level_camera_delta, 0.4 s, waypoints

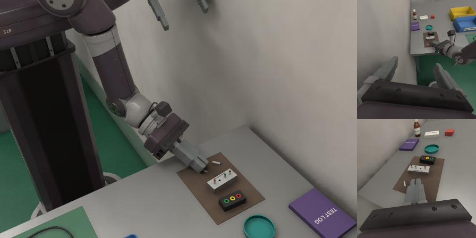R 28 630 582, 75 46 -48, -54 0 -84, 2. L 2 412 860, 42 62 -66, -90 22 -37, 94. Camera 1470, -2 65 76, 100 3 0

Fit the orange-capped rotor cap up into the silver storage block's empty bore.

R500498500500500500498 L501500500
